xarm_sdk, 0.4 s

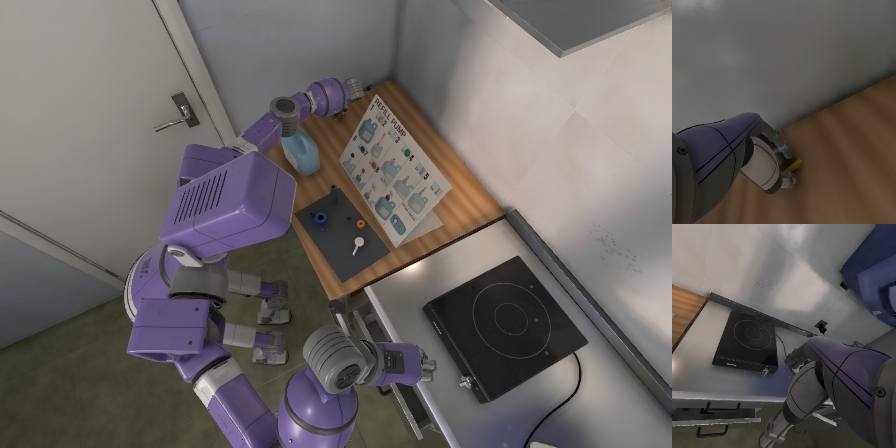R 491 -248 1157, 0 0 -100, 100 0 0, 96, tips 15 -12 123, 21 106 124, 4 106 125, -13 107 122. L 379 739 821, 0 0 -100, 62 -78 0, 20, tips 15 -29 125, 24 -64 126, 7 -64 125, -10 -40 66. Base. Camera 412 -323 1870, -4 46 -88, 100 0 -5
right.set_servo_cartesian([490.6, -248.0, 1156.9, 179.9, 0.0, 90.0])
right.set_gripper_position(850)
right.move_thumb(14.9, -12.0, 123.1)
right.move_index(21.1, 105.6, 124.2)
right.move_middle(3.9, 106.3, 125.3)
right.move_ring(-12.5, 106.7, 121.6)
left.set_servo_cartesian([379.1, 739.2, 820.6, -179.9, 0.2, 38.7])
left.set_gripper_position(179)
left.move_thumb(14.8, -29.1, 124.6)
left.move_index(23.6, -64.5, 125.9)
left.move_middle(6.6, -64.2, 125.5)
left.move_ring(-9.9, -40.2, 65.9)
base.move(0.0, 0.0, 0.0)

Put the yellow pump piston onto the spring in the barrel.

right.set_servo_cartesian([490.4, -248.0, 1156.9, 179.9, 0.0, 90.0])
left.set_servo_cartesian([379.2, 739.0, 813.0, -179.7, 0.0, 38.7])
left.set_gripper_position(174)
left.move_thumb(14.7, -29.1, 124.6)
left.move_index(23.6, -64.4, 124.9)
left.move_middle(6.6, -64.7, 125.5)
left.move_ring(-9.9, -40.1, 65.1)
base.move(-0.1, 0.0, 0.0)
